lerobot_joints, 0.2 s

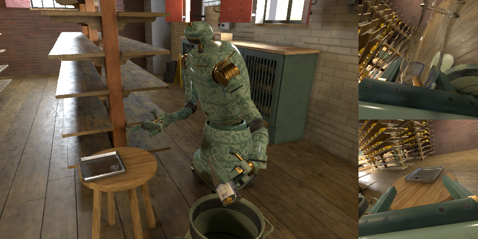R joints 25 -8 -31 92 -135 8 -57, 613 86 601, 81 59 0, 59 -81 0, 110. L joints 2 29 51 83 124 -39 51, 466 687 609, 96 25 -15, 1 -54 -84, 71. Torso joints 47. Camera 914 1378 1180, -35 -87 -36, -93 37 0
{"right_j1.pos": 25.2, "right_j2.pos": -7.6, "right_j3.pos": -30.9, "right_j4.pos": 91.6, "right_j5.pos": -134.5, "right_j6.pos": 7.7, "right_j7.pos": -56.6, "right_grip.pos": 100, "left_j1.pos": 1.7, "left_j2.pos": 28.5, "left_j3.pos": 51.0, "left_j4.pos": 82.9, "left_j5.pos": 124.4, "left_j6.pos": -38.6, "left_j7.pos": 51.2, "left_grip.pos": 65, "t1.pos": 47.4}

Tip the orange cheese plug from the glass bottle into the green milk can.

{"right_j1.pos": 25.2, "right_j2.pos": -7.5, "right_j3.pos": -31.0, "right_j4.pos": 91.6, "right_j5.pos": -134.4, "right_j6.pos": 7.5, "right_j7.pos": -56.5, "right_grip.pos": 100, "left_j1.pos": 11.1, "left_j2.pos": 28.6, "left_j3.pos": 59.7, "left_j4.pos": 67.9, "left_j5.pos": 129.3, "left_j6.pos": -47.7, "left_j7.pos": 34.9, "left_grip.pos": 55, "t1.pos": 47.5}
